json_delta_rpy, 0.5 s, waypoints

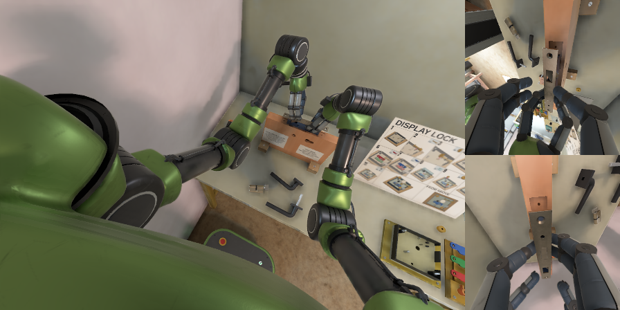R 640 -34 230, -4 31 -95, -100 -1 3, 7, tips 0 -11 144, 12 13 146, -12 13 147. L 639 29 264, -37 -37 -85, 93 -16 -34, 33, tips 0 26 146, 12 -24 147, -12 -24 147. Base. Camera 94 30 824, 42 22 -88, 46 -89 0

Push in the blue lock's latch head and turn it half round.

{"right": {"position": {"x": 0.1, "y": -0.3, "z": 0.9}, "rotation": {"roll": 0.1, "pitch": -0.1, "yaw": -0.1}, "grip": 0.00, "thumb": {"thumb_x": 0.0, "thumb_y": 28.7, "thumb_z": -17.5}, "index": {"index_x": 0.0, "index_y": -24.2, "index_z": -11.7}, "middle": {"middle_x": 0.0, "middle_y": -24.7, "middle_z": -12.5}}, "left": {"position": {"x": -13.7, "y": -9.5, "z": -29.3}, "rotation": {"roll": 0.7, "pitch": -0.5, "yaw": 0.0}, "grip": 0.28, "thumb": {"thumb_x": 0.0, "thumb_y": 1.5, "thumb_z": -0.1}, "index": {"index_x": 0.0, "index_y": -1.8, "index_z": 0.0}, "middle": {"middle_x": 0.0, "middle_y": -1.8, "middle_z": 0.0}}, "base": {"forward": -0.2, "left": 0.0, "turn_left": 0.0}}
